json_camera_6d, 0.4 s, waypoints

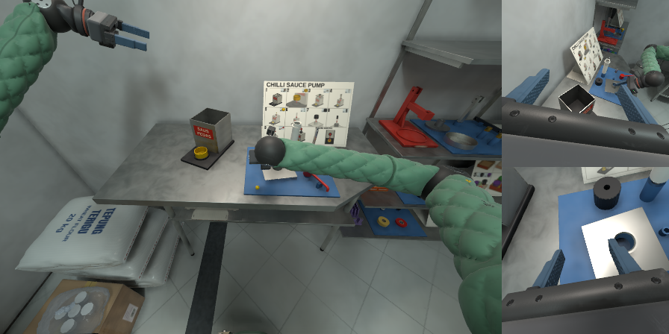R 46 -28 722, -3 8 100, 100 -3 4, 71. L -331 -394 558, 90 4 44, 27 74 -61, 110. Base. Camera 541, 0 -74 -68
{"right": {"position": [0.046, -0.028, 0.722], "rotation": [-0.034, -0.997, 0.076, 0.999, -0.031, 0.036], "gripper": 0.071}, "left": {"position": [-0.331, -0.394, 0.558], "rotation": [0.349, -0.672, -0.653, 0.274, 0.739, -0.615], "gripper": 0.110}, "base": [0.000, 0.000, 0.000]}

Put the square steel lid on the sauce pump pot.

{"right": {"position": [0.112, -0.025, 0.706], "rotation": [-0.016, -1.000, 0.021, 1.000, -0.015, 0.020], "gripper": 0.071}, "left": {"position": [-0.330, -0.394, 0.557], "rotation": [0.350, -0.672, -0.653, 0.274, 0.740, -0.614], "gripper": 0.110}, "base": [0.000, 0.000, 0.000]}
